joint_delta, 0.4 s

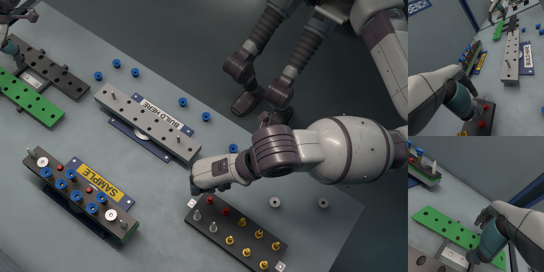R joints 105 54 -47 86 62 -79 19, 894 -424 78, 0 0 -100, 100 5 0, 72, tips 21 12 153, 30 104 155, 6 104 155. L joints 120 56 -67 98 91 -72 -5, 803 244 117, 1 2 -100, -69 72 1, 13, tips 22 -35 153, 23 -81 155, 8 -55 93. Torso joints 268. Base. Camera 1088 428 1058, -36 -27 -89, -63 78 2

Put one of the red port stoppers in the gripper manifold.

R489488496497484511513501t500500500i500501500m500499500 L500500500500500500501499t500501500i500500500m500500500 B500500500
